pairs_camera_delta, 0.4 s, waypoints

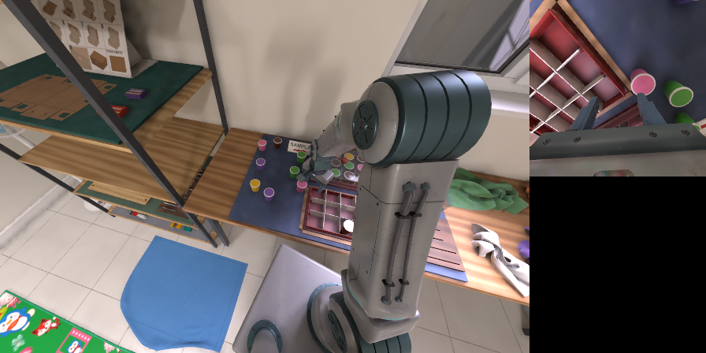R 205 34 744, 9 53 85, -67 -60 44, 62. Base. Camera 724, 0 -59 -81

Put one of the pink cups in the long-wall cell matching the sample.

position x=-94 y=-106 z=+77 rotation rx=+4.1 ry=-3.4 rz=-9.7 | base forward=+0 left=+0 turn_left=+0.0
